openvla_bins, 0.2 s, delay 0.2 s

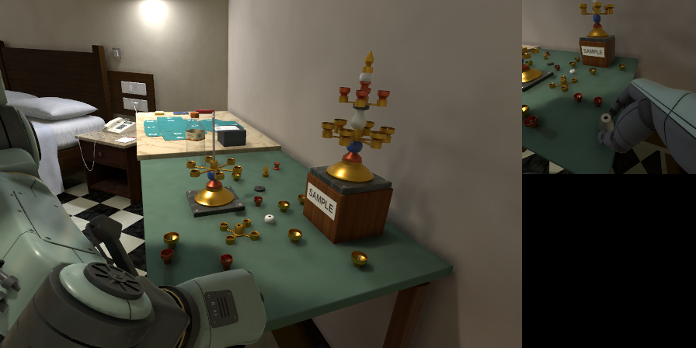R -71 200 425, -27 56 78, 91 -11 40, 13, tips 19 33 148, 21 78 150, 8 52 81, -13 49 72. Base. Camera 366, 5 -93 -37

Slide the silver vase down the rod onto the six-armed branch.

127 112 134 128 126 127 1 128 128 128 128 128 128 128 129 127 128 129 127 128 128 128
